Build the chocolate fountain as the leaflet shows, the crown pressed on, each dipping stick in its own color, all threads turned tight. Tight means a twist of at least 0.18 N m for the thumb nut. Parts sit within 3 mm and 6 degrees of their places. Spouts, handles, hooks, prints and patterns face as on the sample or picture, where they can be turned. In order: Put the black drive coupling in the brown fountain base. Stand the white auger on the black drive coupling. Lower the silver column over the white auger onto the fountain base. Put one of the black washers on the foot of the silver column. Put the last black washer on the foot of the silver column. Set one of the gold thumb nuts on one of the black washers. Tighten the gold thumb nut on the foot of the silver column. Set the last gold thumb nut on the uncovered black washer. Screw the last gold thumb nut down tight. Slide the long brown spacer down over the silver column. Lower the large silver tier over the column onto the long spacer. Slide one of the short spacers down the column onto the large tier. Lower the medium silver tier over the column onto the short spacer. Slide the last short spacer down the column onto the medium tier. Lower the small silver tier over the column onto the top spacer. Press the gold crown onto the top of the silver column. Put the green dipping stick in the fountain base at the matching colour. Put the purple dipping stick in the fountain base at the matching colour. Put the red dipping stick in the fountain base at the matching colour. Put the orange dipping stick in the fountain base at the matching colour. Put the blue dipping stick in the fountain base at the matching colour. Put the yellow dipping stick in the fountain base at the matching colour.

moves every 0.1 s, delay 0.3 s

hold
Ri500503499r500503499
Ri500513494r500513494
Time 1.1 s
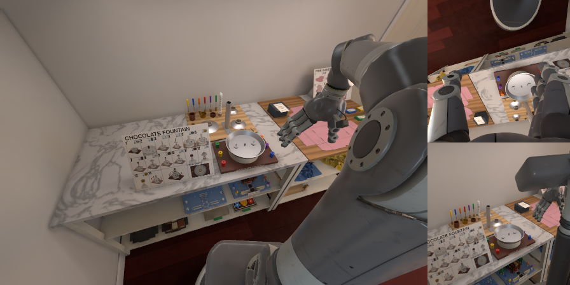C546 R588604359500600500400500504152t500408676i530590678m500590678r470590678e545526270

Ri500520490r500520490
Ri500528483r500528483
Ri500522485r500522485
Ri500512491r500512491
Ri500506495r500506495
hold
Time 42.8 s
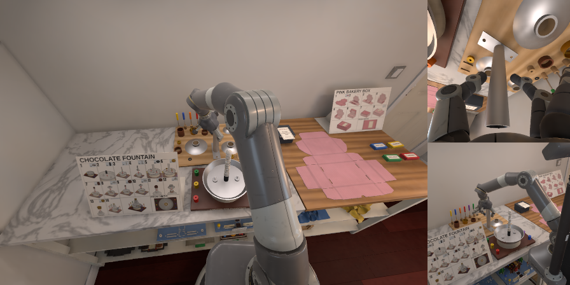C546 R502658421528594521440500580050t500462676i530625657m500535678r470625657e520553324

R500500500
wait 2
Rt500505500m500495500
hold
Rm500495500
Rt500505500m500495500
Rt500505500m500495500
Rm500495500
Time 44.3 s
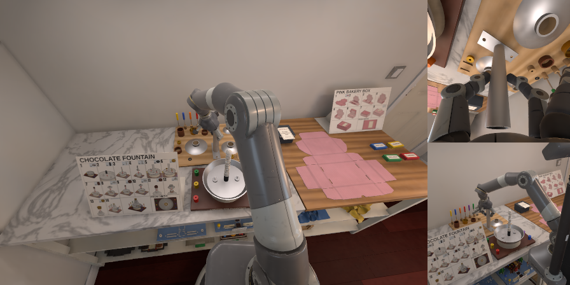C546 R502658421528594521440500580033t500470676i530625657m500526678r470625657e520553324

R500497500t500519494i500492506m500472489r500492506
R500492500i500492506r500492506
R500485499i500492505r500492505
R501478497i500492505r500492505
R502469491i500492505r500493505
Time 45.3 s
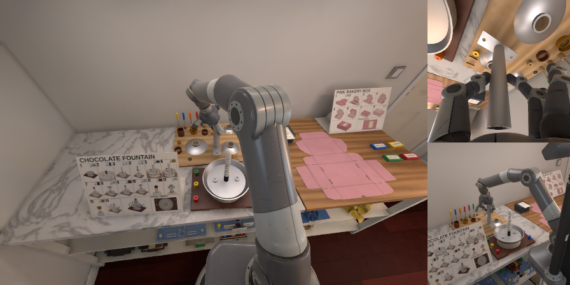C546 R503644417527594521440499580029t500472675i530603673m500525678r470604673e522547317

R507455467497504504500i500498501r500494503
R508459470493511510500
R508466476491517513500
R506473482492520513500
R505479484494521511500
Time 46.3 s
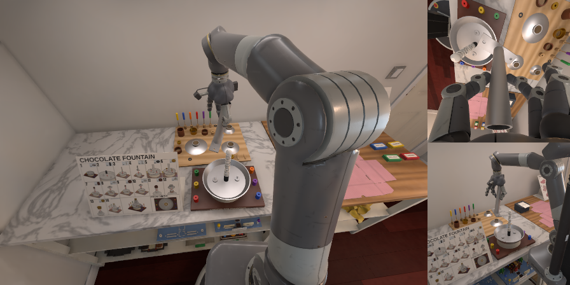C546 R509604388507600503475499597029t500472675i530597676m500525678r470596676e532531292

R502485487499521500500
R503485488499521498500
R503485488499521496500
R502485487498521496500
R501485487497521495500
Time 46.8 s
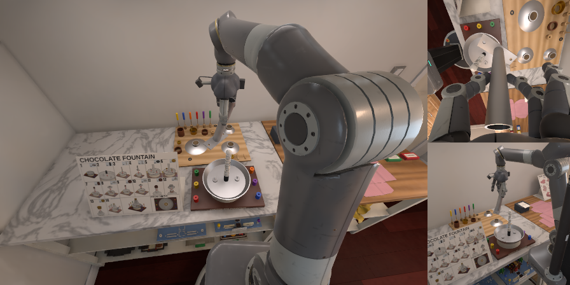C546 R510595381503600500516500599029t500472675i530597676m500525678r470596676e534529286

R502485487495521494500
R503485486494521493500
R503484485493521493500
R504483482492520492500
R504483480492517492500
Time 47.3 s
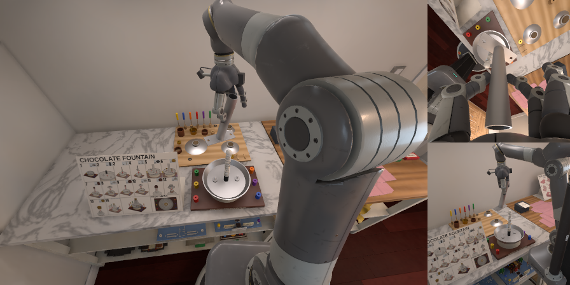C546 R512587374510599493555501584029t500472675i530597676m500525678r470596676e532529285

R503486481493514493500
R503492482494509495500
R503501486496504498500
R502510493498501499500
R501513498
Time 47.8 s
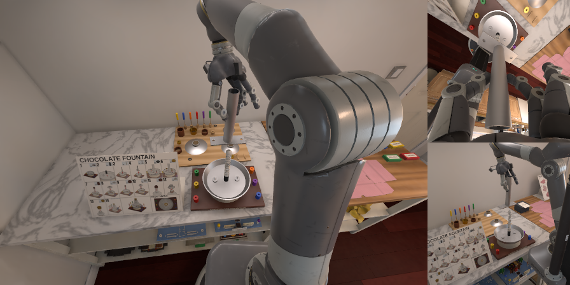C546 R514578363518595475581500559029t500472675i530597676m500525678r470596676e530530287

R500511500
R500507500
R500504499
hold
R500500500
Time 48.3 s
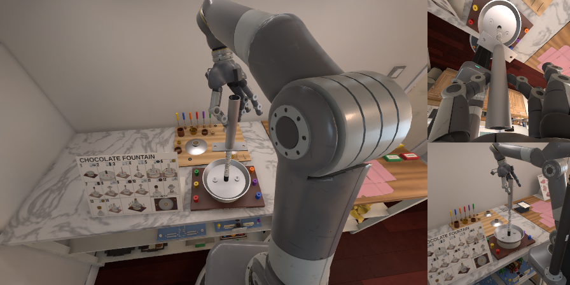C546 R515582359520594471583500556029t500472675i530597676m500525678r470596676e531529286

hold
hold
hold
hold
R500503499
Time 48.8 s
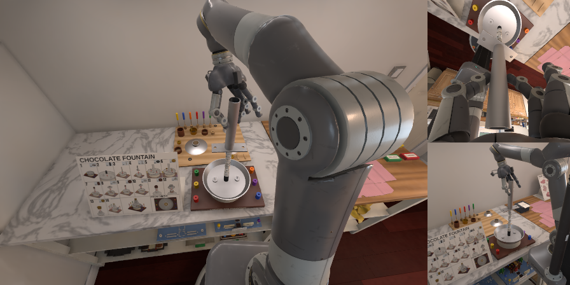C546 R515584359520594471583500556029t500472675i530597676m500525678r470596676e531529286

R499506498501499499500
R499509498
R500511498
R501510500
R501509500
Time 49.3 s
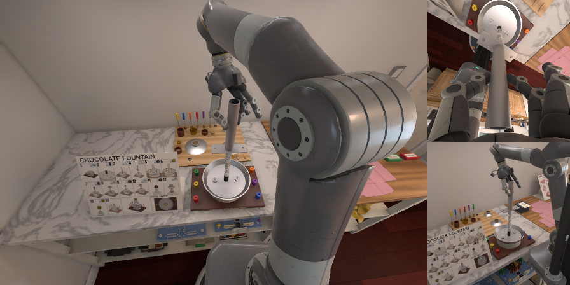C546 R515585359520594472583499556029t500472675i530597676m500525678r470596676e531529285

R500509500
R500511500
R500518500
R500526500
R500532500
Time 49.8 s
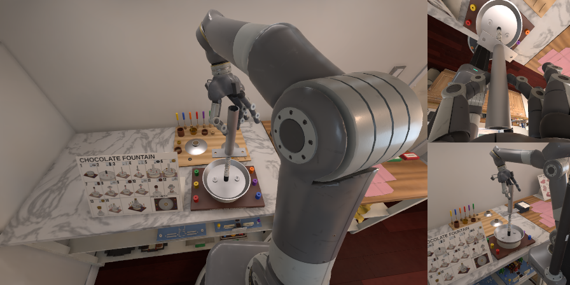C546 R515591359521594472582499557029t500472675i530597676m500525678r470596676e531529284

R500536500
R500537500
R501537500
R501537500
R500535500
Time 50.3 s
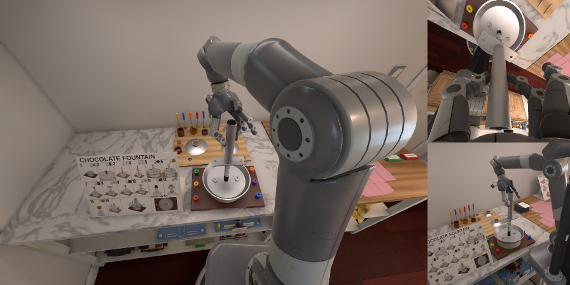C546 R515607359521594472582499557029t500472675i530597676m500525678r470596676e531529285

R500528500
R500521500
R500515500
R500510500
R500506500
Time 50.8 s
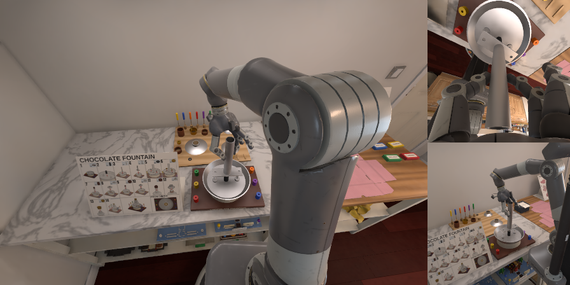C546 R515627359521594472583499556029t500472675i530597676m500525678r470596676e530530289

R500503500
R500502500
R500502500
R501502500
hold
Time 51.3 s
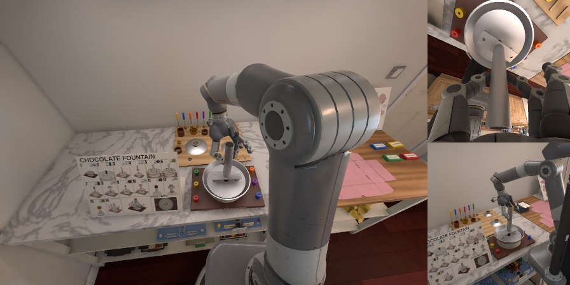C546 R515633359521594472582499557029t500472675i530597676m500525678r470596676e529531291

hold
hold
hold
R499500500500499500500
hold
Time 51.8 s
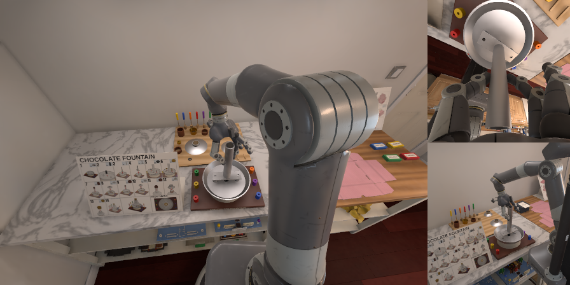C546 R515634359521594472582499557029t500472675i530597676m500525678r470596676e529531291

R500502500
R500504500
R500504499
R500504499
R500504500
